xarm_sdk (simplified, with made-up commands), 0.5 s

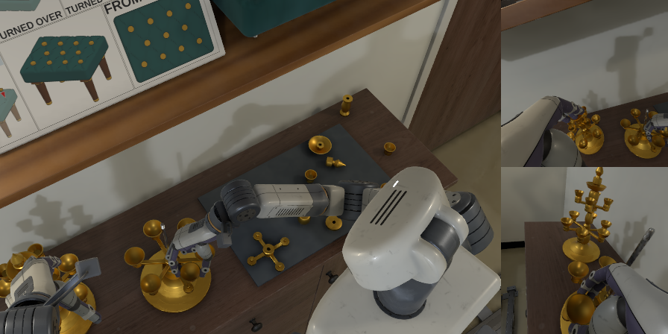R 443 128 166, -26 31 -91, 76 65 0, 36, tips 15 20 124, 24 71 126, 6 70 125, -10 43 56, -22 42 51. L 400 361 521, 0 -34 -94, -100 0 0, 96, tips 15 12 123, 21 -106 124, 4 -106 125, -13 -107 122, -28 -104 102. Base. Camera -28 391 1351, 41 -39 -83, -68 -73 1
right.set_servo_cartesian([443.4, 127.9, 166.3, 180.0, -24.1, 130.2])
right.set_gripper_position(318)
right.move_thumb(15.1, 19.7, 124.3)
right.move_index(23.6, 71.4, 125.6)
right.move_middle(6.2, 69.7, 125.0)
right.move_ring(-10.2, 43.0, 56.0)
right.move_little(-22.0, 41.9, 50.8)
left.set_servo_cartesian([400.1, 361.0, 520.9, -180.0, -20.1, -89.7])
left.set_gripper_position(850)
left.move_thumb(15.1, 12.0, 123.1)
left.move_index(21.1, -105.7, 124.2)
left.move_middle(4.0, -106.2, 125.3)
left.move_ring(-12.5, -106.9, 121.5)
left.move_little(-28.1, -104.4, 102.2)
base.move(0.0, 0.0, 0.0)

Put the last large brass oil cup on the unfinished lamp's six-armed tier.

right.set_servo_cartesian([436.8, 146.3, 151.7, 180.3, -24.6, 130.1])
right.set_gripper_position(188)
right.move_thumb(16.3, 30.8, 122.4)
right.move_index(22.7, 64.5, 124.4)
right.move_middle(6.2, 65.7, 123.8)
right.move_ring(-10.6, 42.5, 55.6)
right.move_little(-21.6, 41.7, 51.1)
left.set_servo_cartesian([400.2, 361.1, 521.0, -179.9, -20.1, -89.8])
base.move(0.0, 0.1, 0.0)
